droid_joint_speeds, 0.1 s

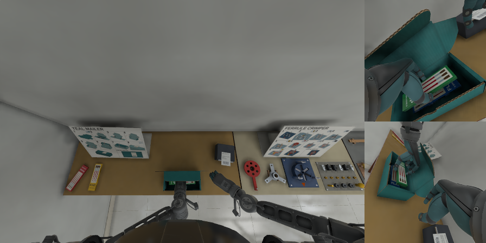R joints -18 70 -65 119 -80 -25 91, 174 -198 878, 32 7 -94, 51 83 24, 16, tips 15 25 124, 15 69 126, 6 43 74, -10 40 66. L joints -26 17 -62 102 -53 -64 81, 146 -3 824, 0 0 -100, -100 -1 0, 25, tips 16 -19 124, 15 -74 125, 7 -45 63, -10 -43 55. Torso joints 557. Base. Head 0 69. Camera 216 0 1696, 36 0 -93, 0 -100 0

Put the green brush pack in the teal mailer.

[0.01, 0.01, 0.01, 0.00, 0.00, 0.01, 0.01, 0.83, 0.000, 0.000, 0.000, 0.000, 0.000, 0.000, 0.000, 0.000, 0.000, 0.000, 0.000, 0.000, 0.09, -0.10, 0.03, -0.38, -0.06, 0.19, 0.20, 0.90, 0.000, 0.000, 0.000, 0.000, 0.000, 0.000, 0.000, 0.000, 0.000, 0.000, 0.000, 0.000, 0.000, 0.000, 0.000, 0.00, 0.00, 0.00]
